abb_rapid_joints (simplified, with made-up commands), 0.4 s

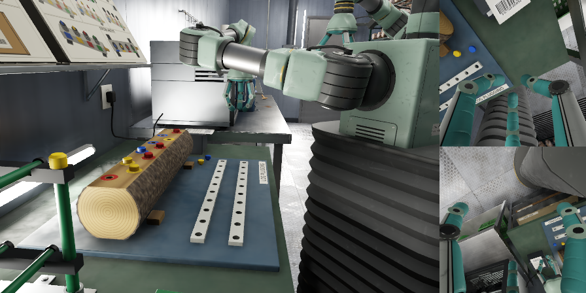R joints 119 31 -72 109 -110 142 123, 362 -125 338, 0 0 -100, 0 100 0, 142, tips 0 -82 147, 71 41 147, -71 41 147. L joints 102 32 -86 92 -123 124 -17, 519 157 181, 0 0 -100, 81 -58 -1, 30, tips 0 23 147, 20 -12 146, -20 -11 147. Torso joints 324. Base. Camera -405 731 331, 85 -46 -26, -47 -88 2
T_ROB_R: MoveAbsJ [118.6,30.8,-72.3,108.5,-110.0,142.3,122.6], v10, fine, tool0;
T_ROB_R: g_MoveTo 142.1;
T_ROB_R: Set_thumb [0.0,-81.8,146.7];
T_ROB_R: Set_index [70.7,40.8,146.7];
T_ROB_R: Set_middle [-70.7,40.8,146.7];
T_ROB_L: MoveAbsJ [101.9,31.7,-86.2,92.4,-122.6,123.9,-17.0], v10, fine, tool0;
T_ROB_L: g_MoveTo 30.2;
T_ROB_L: Set_thumb [0.0,23.0,146.6];
T_ROB_L: Set_index [20.3,-11.7,146.4];
T_ROB_L: Set_middle [-19.9,-11.4,147.0];
Set_torso [324.4];
Set_base [0.0,0.0,0.0];

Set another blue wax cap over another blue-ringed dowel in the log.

T_ROB_L: MoveAbsJ [95.3,40.6,-85.3,98.4,-126.0,120.7,-5.0], v200, fine, tool0;
T_ROB_L: g_MoveTo 31.0;
T_ROB_L: Set_thumb [0.0,23.2,146.6];
T_ROB_L: Set_index [20.1,-11.7,146.5];
T_ROB_L: Set_middle [-20.7,-12.1,147.0];
